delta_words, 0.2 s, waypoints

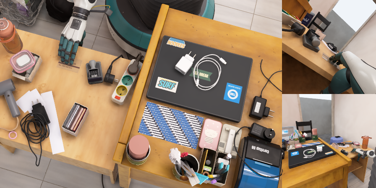R -200 1467 677, -16 84 -51, -24 -54 -81, 96, tips 15 -12 123, 21 107 124, 4 108 125, -13 107 122, -28 104 102. Camera 1447, 4 94 33, 100 -4 0

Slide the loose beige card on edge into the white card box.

R right 4 down 1 away 15 tipaway 0t500500500i500499500m500498500r500500500
